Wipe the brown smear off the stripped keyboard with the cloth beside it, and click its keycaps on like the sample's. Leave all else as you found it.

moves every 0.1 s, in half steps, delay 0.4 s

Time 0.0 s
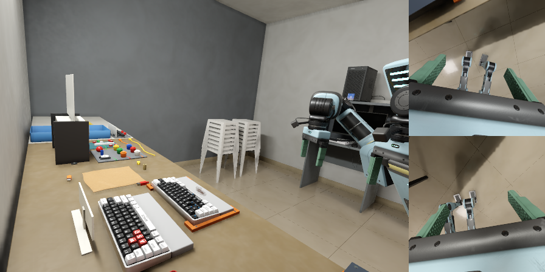C512 R612558453500600500497500600110e664501510 L617550365501600500496500600110e636513293

hold
R500496500 L500496500e494506501
R502484500e504482497 L502484500e483518505
R502470500e508468497 L502470502e477516510
R500456500e507458495 L500458500e480506513
R500448500500500502500e507454495 L500448500e484496515
R500452500e507454495 L500450500500500502500e490488514
R500454500e505456495 L500456500e494482511
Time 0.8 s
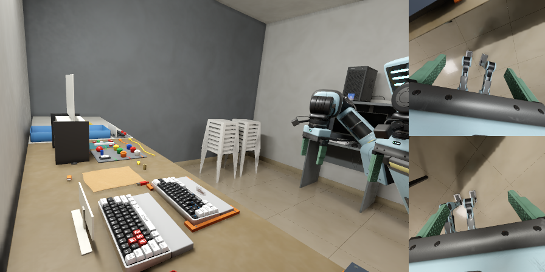C512 R613556453500600500497500600110e664500510 L617548365501600500496500600110e634515294

R500458500e503458495 L500460500e496478511
R500462500e503458495 L500462500e497476509
R500460500e503458495 L500460500e501470508
R500460500e503458495 L500460500e503464506
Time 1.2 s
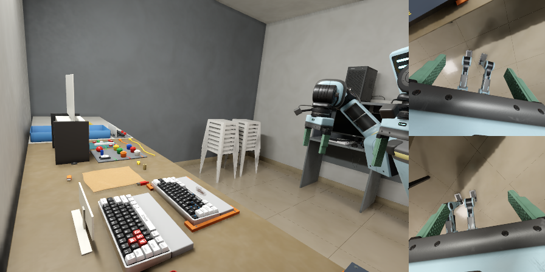C512 R613545453499600500497500600110e666490509 L617537365500600500496500600110e631514297

R500460500e503456495 L500458500e505460503
R498458500e503456493 L500458500e507456503
R498464500500500498500e501460496 L498464500500500498500e506460501
R500476500e499464496 L498478500e504468499
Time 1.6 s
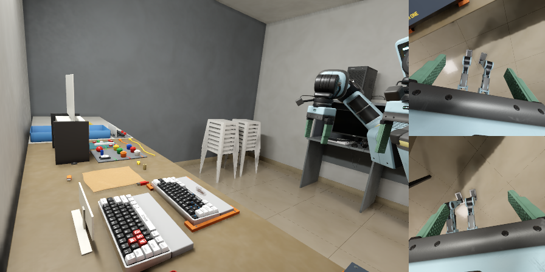C512 R613535453499600500497500600110e667480508 L617528365500600500496500600110e631509298

R498492498e498480498
hold
R500502500
L500496500
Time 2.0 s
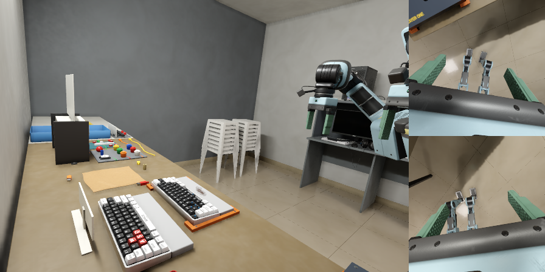C512 R613527453500600500497500600110e668471507 L617519365501600500496500600110e632500299

hold
hold
B500499501
B501496503
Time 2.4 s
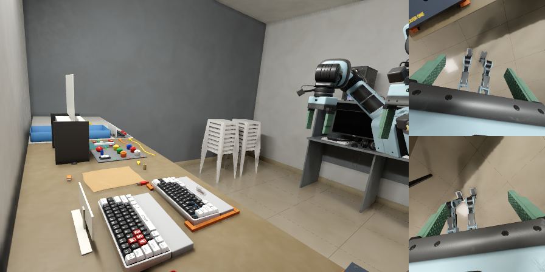C512 R612527453500600500497500600110e667469507 L617519365501600500496500600110e632498298

B503493504
B504491506
B505488508
B505485511
B506483513
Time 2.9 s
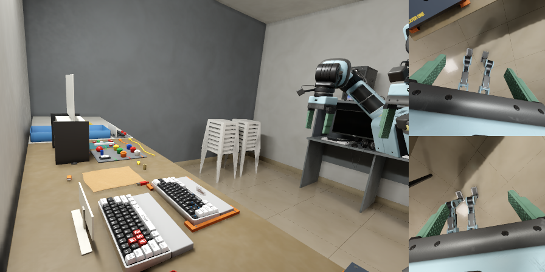C512 R612527453500600500496500600110e667469507 L617519365501600500496500600110e632498299

B508481514
B509478515
B509476517
B510474519
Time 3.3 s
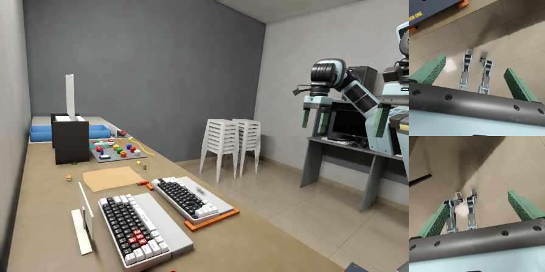C512 R608527456500600500494500600110e662469511 L615519368501600500494500600110e632498302

B511472520
B512470521
B513468522
B513467524
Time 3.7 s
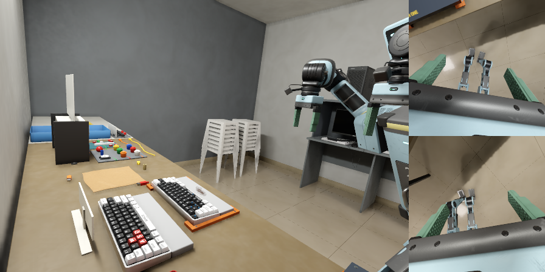C512 R601527460500600500489500599110e652469517 L612519372501600500489500599110e633498307

B514466525
B514464526
B514463526
B515463526
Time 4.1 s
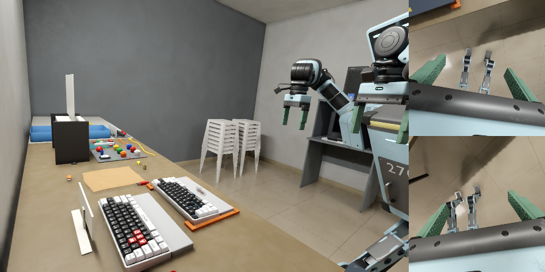C512 R591527464500600500483500599110e638469525 L608519378501600500482500598110e632498314

B516462527
B516462528
B515461528
B515461528
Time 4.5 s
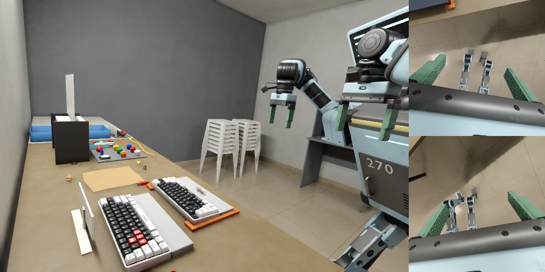C512 R579527469500600500475500597110e621468534 L602519385501600500475500597110e632498323

B516461528
R500500500 B516462527
B515462527
B515463527
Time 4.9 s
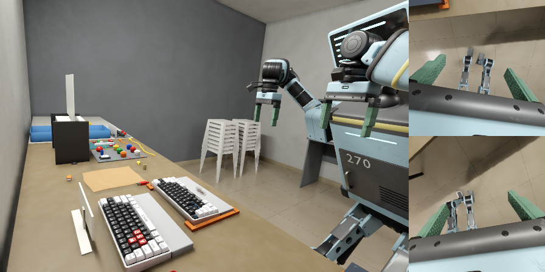C512 R566527473500600500468500595110e601468541 L596519390501600501468500595110e630498332

B514464526
B514465525
B514466524
B513468523
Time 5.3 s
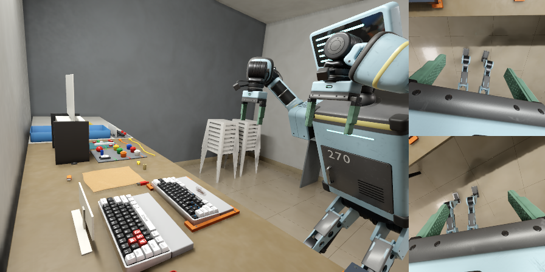C512 R550527477500600500459500591110e581469547 L588519397501600501459500591110e628498341

B512469522
B511471520
B510473519
B510475518
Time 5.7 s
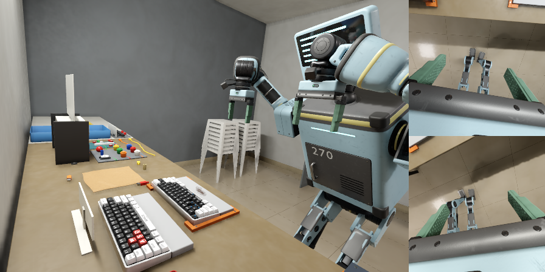C512 R537527478500600500452500588110e562469551 L581519402501600501452500588110e625498349

B509477517
B508480515
B507482512
B506484511
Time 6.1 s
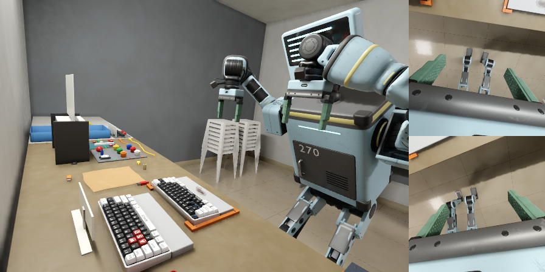C512 R526527479500600500447500585110e547469553 L574519406501600501446500584110e622498356

B505487509
B504490507
B503492505
B502495504
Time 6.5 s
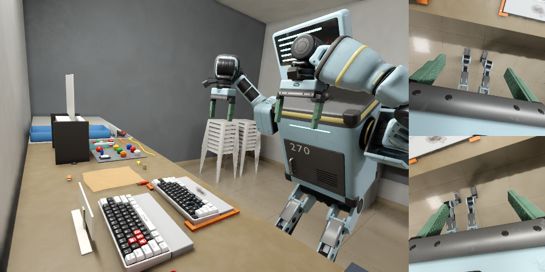C512 R518527479500600500443500582110e535469554 L570519408501600501442500582110e620498360

hold
hold
hold
B500499500
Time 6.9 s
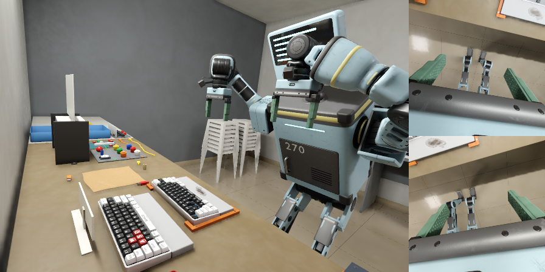C512 R514527479500600500441500581110e530469554 L567519409501600501441500580110e618498363

B501497502
B502494504
B504491507
B505488509
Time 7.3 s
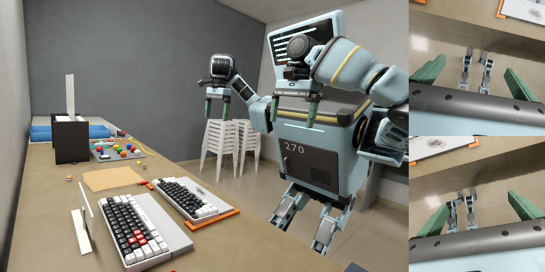C512 R514527479500600500441500580110e529469554 L567519409501600501440500580110e618498363

B506485511
B507482513
B508479516
B510476518
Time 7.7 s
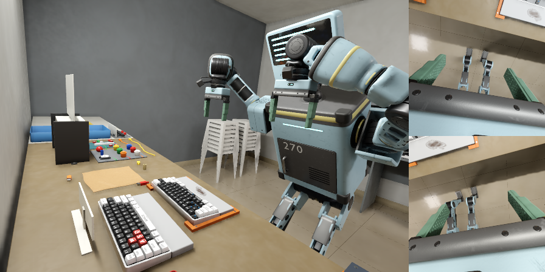C512 R512527479500600500440500580110e526469554 L566519409500600501439500579110e618498364

B511473519
B511471521
B512470522
B513468524
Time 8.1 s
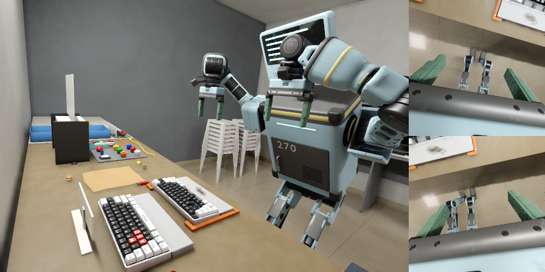C512 R505527478500600500436500577110e516469554 L562519411500600501436500577110e616498367

B514466525
B515464526
B515464527
B515463528
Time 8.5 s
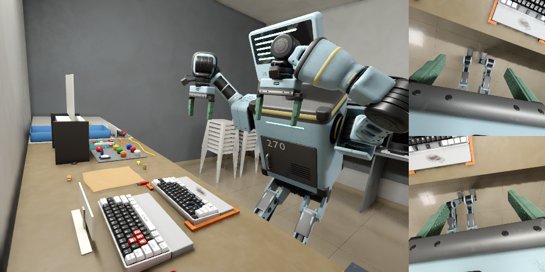C512 R495527476500600500432500573110e501469553 L556519413500600501431500573110e612498373

B516462528
B516462528
B515462528
B515462528
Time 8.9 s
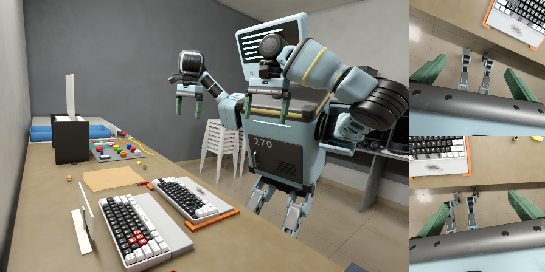C512 R481527473500600500426500567110e482469550 L547519415500600501426500567110e607498380

B515463528
B515464527
B515464526
B514466525
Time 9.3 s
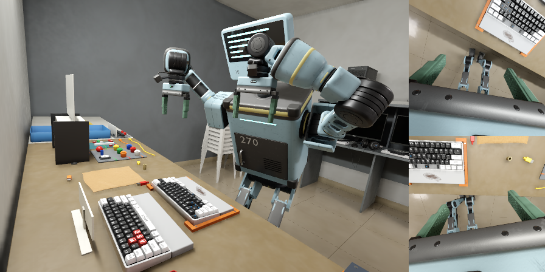C512 R468527469500600500420500561110e461469545 L539519417500600501420500560110e601498386

B513467524
B512470522
B511472521
B511474520
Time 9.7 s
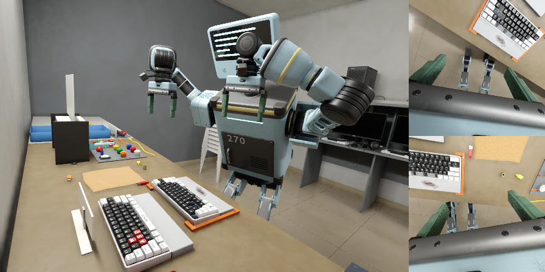C512 R455527463500600500416500554110e442469539 L530519417500600501415500553110e594498392

B510476518
B508479515
B507482513
B506485511
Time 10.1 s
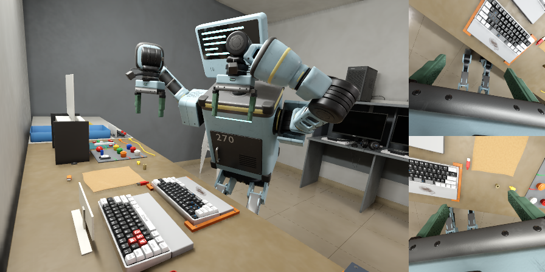C512 R445527458500600500412500548110e426469533 L523519417500600501412500547110e588498397

B505488509
B503492506
B502495504
hold
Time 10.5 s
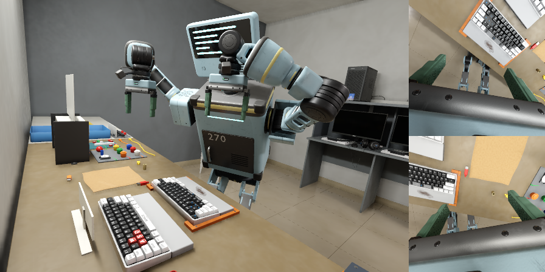C512 R437527454500600500410500543110e416469527 L517519417500600501410500543110e584498400

hold
hold
hold
R494500503500502500500
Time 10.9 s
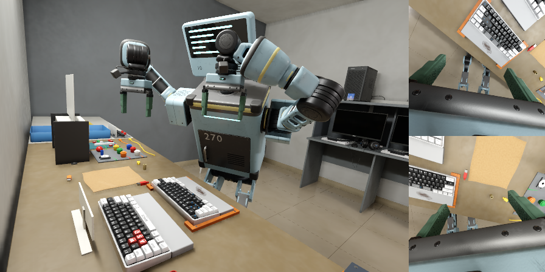C512 R435527452500600500409500541110e411469525 L515519417500600501409500541110e582498401

R487498504498504500500
R479498508498508502500
R470498513498510502500e498500523
R462498516496512503500e497502531
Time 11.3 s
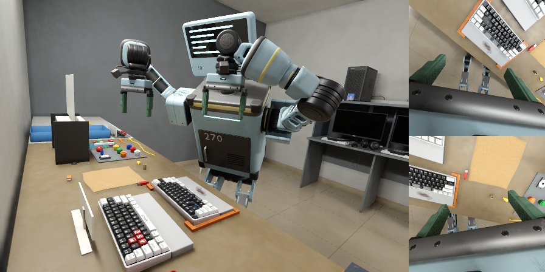C512 R435527452500600500409500541110e411469525 L516519417500600501409500541110e582498401

R455498522496516503500e496506535
R448498527496520503500e493510542
R442500532496522503500e491512546
R439504536496524503500e492516550
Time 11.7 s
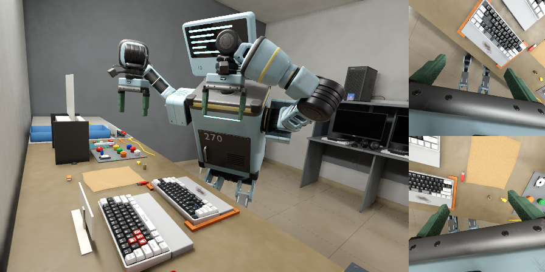C512 R430526453499600499411499546110e410469528 L515519417500600501409500541110e582498401

R438508541494524503500e491522554
R437512545494526501500e489528557
R439516549496526499500e491532554
R441524548497526496500e488540553
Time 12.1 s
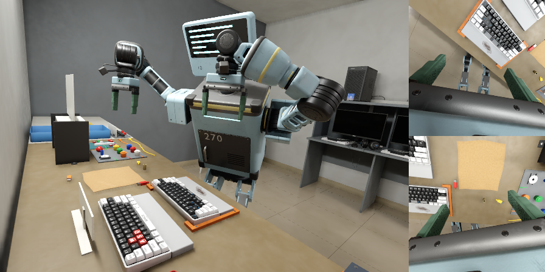C512 R419526459497600496419500558110e409471537 L515519417500600501409500541110e582498401

R447532547497524496500e488546551
R451538547497524494500e488550549
R459546543497522494500e487556545
R467552536497520492500e486560537
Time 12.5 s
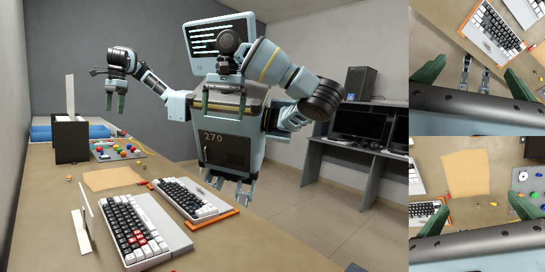C512 R405529469496600493432502573110e406478550 L515519417500600501409500541110e582498401

R476560528498518490500e487562531
R485564521500516490500e485566519
R494566513500512490500e484570511
R500566502500508490500e484566503
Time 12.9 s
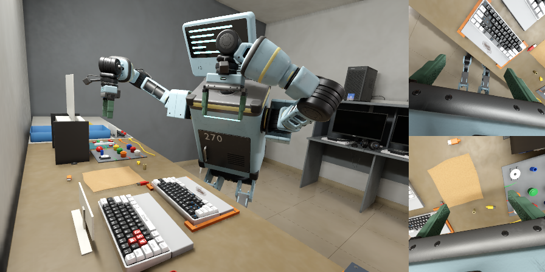C512 R395538479499600491446507584110e403489561 L515519417500600501409500541110e582498401

R509566492503506491500e482568491
R518562485503502493500e483564485
R524560476503498493500e482560475
R528554471503496493500
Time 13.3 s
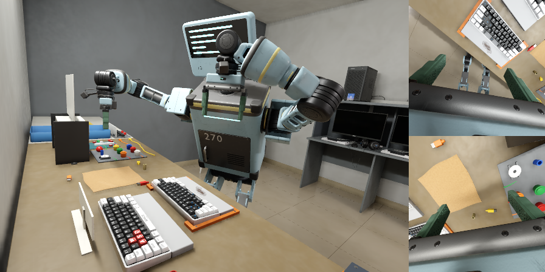C512 R391551484506599489457512590110e400504565 L515519417500600501409500541110e582498401

R529548467504496497500e486550462 Le500498502
R532544462502494500500e485544456
R534536460502492502500e486532454
R534532462504490501500e489528455
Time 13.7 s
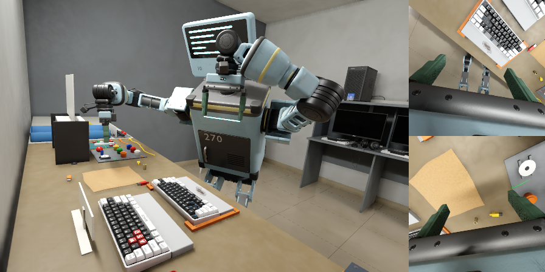C512 R395566480512599491459513590110e396518562 L515519417500600501409500541110e582498401

R532524462503490504500e491518455
R531522465503490506500e492514453
R529516467503490508500e493512457
R526512471503490508500e495506458
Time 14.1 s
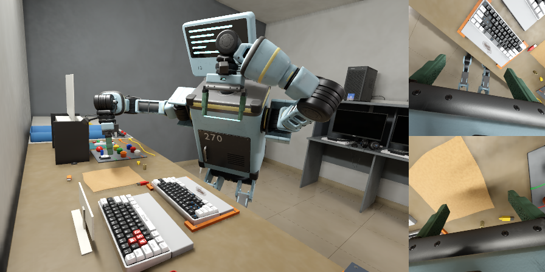C512 R402575472513599494455511589110e393528552 L515519417500600501409500541110e582498401

R524510474501490508500e496500464
R520508476501492508500e497500468
R515506479501494506500e499500468
R512502484501494506500e500498474
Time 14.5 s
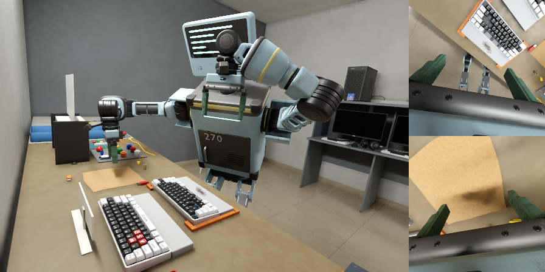C512 R409580464509600498448507585110e391531542 L515519417500600501409500541110e582498401

R510502486501494506500e499496480
R507502491501496504500
R505500495500498502500
R502500498
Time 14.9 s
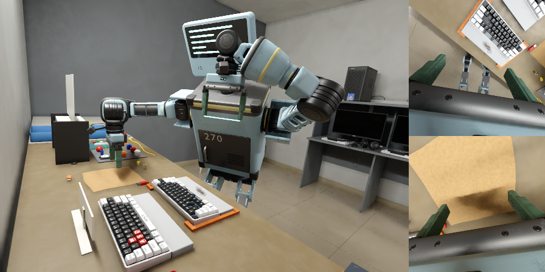C512 R414582459504600499442503582110e391531534 L515519417500600501409500541110e582498401

hold
hold
hold
R495522495500500500460 L523508492500498500500e535486502
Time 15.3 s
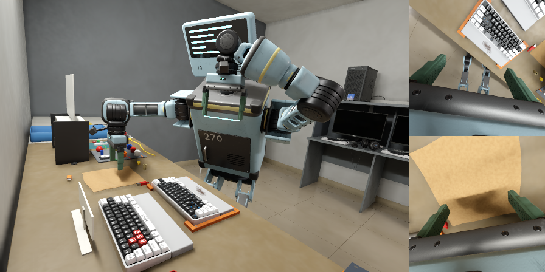C512 R415582457500600500440500580110e391531530 L516519416500600501409500541110e582498401

R488544490 L548516482500494500500e570478505
R488550488 L570522472500490500500e597476510
R490546489 L584528466500490500500e610478518
R495538495 L589530465500490500500e608498519
R498528498500500502486 L592530467500488500500e600518518
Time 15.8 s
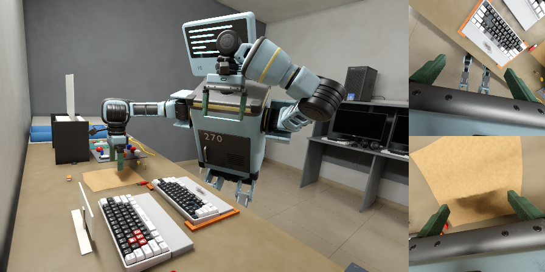C512 R415584456500600500440500580102e391532530 L517520416500600501409500541110e585497401

R500514500 L592530467500488500500e594530519
R502508502500500500490 L589530465500488500500
R502508502500500500490 L589532463500490500500
R503508504500500500490 L589532465500490500500
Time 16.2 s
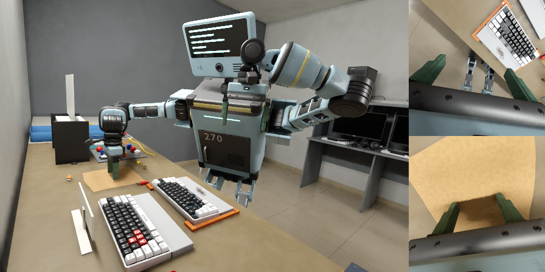C512 R413594454500600500439500580070e391535529 L535525409500600501406500534110e608494404

R503508504500500498490 L589530465500488498500
R503506504502500498490 L589530465500488498500e570532541
R503506504502500500490 L589530465500488500500e569528547
R503506504500500500490 L589530465500488500500
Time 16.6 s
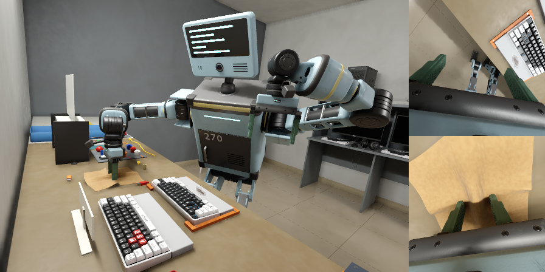C512 R413595454499600500439500580047e391535529 L552531403500600501403499526110e628502409

R503506504500500500490 L587530465498490498500
R503506504502502500491 L584528468498490498500
R503506504502500500491 L569524474500490500500
R503506504500500500495 L549516480500494500500
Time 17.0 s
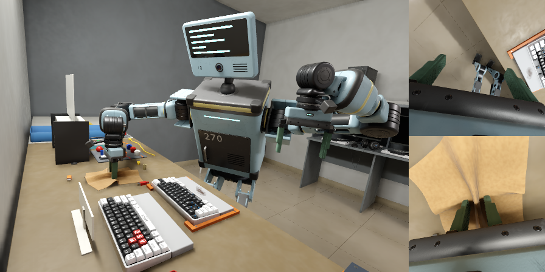C512 R413595455500600500439500580027e391535529 L575539395499600501401499516110e644510419

R503506504 L527508489500498498500
R503502504502500498500 L508502497
R503490504
R502472502
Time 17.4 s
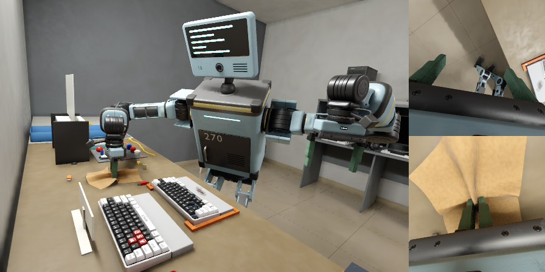C512 R413595455499600500440500580008e391535529 L593545388499600500400499509110e654516428

R502442502500500500490
R500420500
R500404500
R500404500
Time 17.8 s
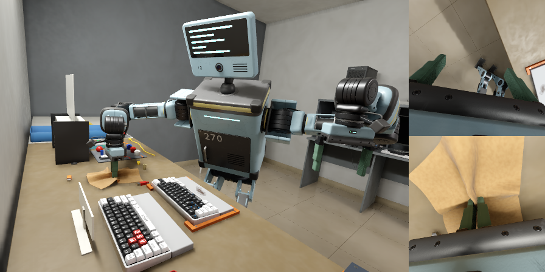C512 R414594455500600500440500580005e391535529 L597546387500600500400500508110e655517430

R500412500e498470490
R500432502e500474488
R500460500e499488494
R500488500e500496498
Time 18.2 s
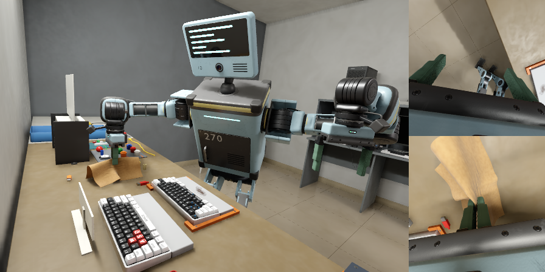C512 R414578455500600500440500580005e391530529 L597546387500600500400500508110e655517430

hold
hold
hold
hold
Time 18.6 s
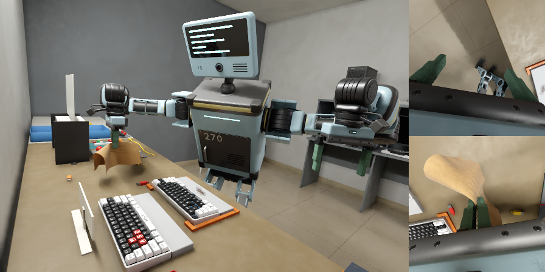C512 R414563455500600500440500580005e391526527 L597546387500600500400500508110e655517430

hold
hold
hold
hold
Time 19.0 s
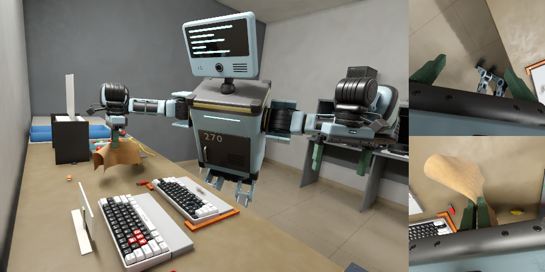C512 R414563456500600500440500580005e391525527 L596546387500600500400500508110e655517430

hold
hold
hold
hold
